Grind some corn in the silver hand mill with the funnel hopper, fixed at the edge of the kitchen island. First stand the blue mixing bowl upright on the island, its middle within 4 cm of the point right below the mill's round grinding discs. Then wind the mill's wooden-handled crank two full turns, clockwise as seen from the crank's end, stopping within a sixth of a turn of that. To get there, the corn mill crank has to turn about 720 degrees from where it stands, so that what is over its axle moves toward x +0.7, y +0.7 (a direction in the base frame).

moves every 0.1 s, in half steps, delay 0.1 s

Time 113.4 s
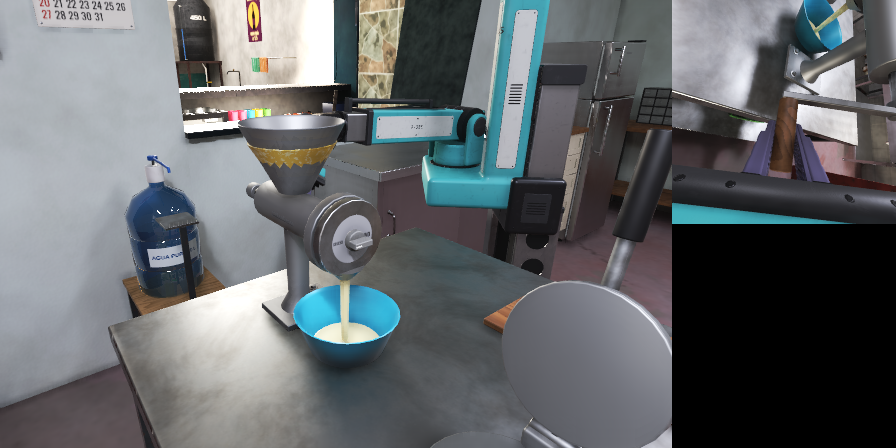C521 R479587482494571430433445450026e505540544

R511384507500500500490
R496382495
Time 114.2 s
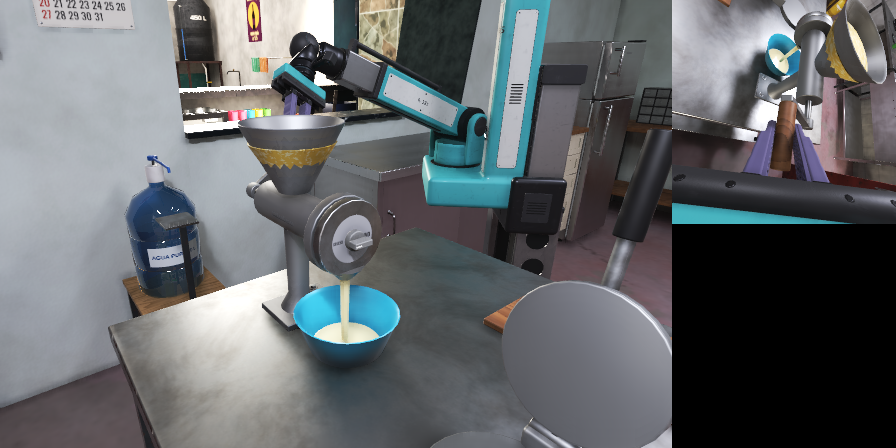C521 R478540480495572430433446450025e501500541

R406432432
R400462424
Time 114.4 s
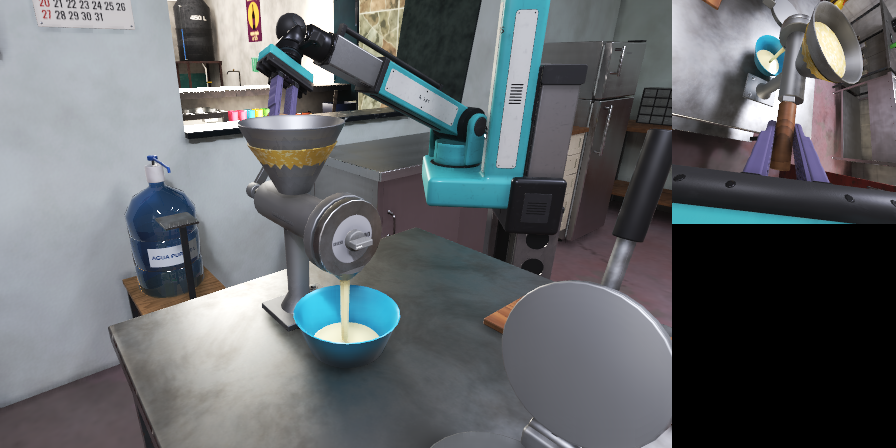C521 R471532475495572431432447449026e493492536

R397476423
R397496423495500504504
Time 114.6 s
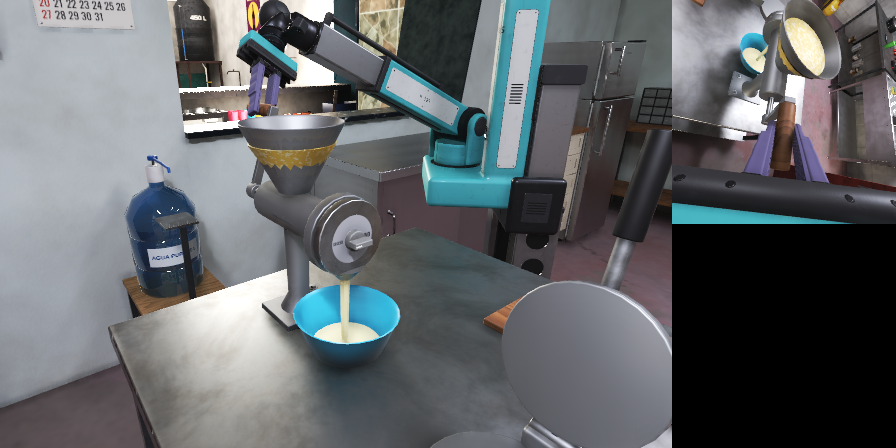C521 R464527470495572430433446449025e484487529

R395514423
R400534427
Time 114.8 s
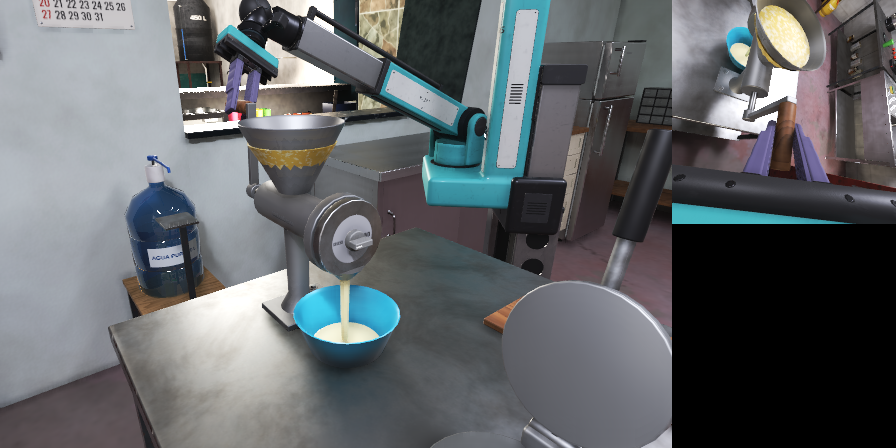C521 R452525461495571430433446450026e474485522

R405550430
R410566433
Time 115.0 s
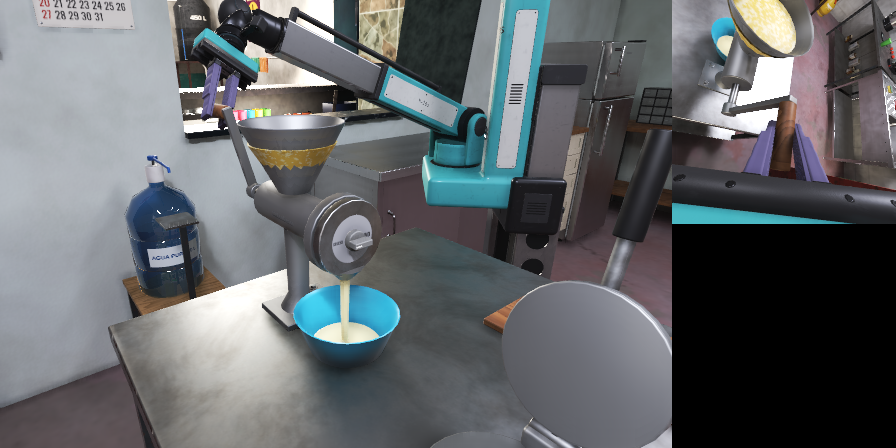C521 R442528454495571430433446450026e465487516

R418580440
R430600448501500502490
